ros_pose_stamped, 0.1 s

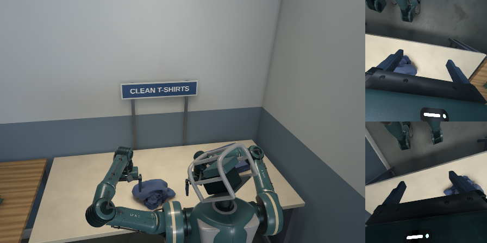R 285 43 1057, 0 0 -100, 0 100 0, 110. L 266 400 1126, 0 0 -100, 0 100 0, 110. Base. Camera -798 340 2045, 87 -16 -46, -16 -99 3
right_pose: {position: {x: 0.2852, y: 0.0429, z: 1.0571}, orientation: {x: 0.000, y: -1.000, z: 0.000, w: 0.000}}
right_gripper: {position: 0.1100}
left_pose: {position: {x: 0.2658, y: 0.4003, z: 1.1258}, orientation: {x: 0.000, y: 1.000, z: 0.000, w: 0.000}}
left_gripper: {position: 0.1100}
base: {forward: 0.0000, left: 0.0000, turn_left: 0.000}

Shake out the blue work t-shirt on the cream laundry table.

right_pose: {position: {x: 0.2852, y: 0.0430, z: 1.0571}, orientation: {x: 0.000, y: -1.000, z: 0.000, w: 0.000}}
left_pose: {position: {x: 0.2659, y: 0.4003, z: 1.1257}, orientation: {x: 0.000, y: 1.000, z: 0.000, w: 0.000}}
base: {forward: 0.0115, left: 0.0327, turn_left: 0.003}
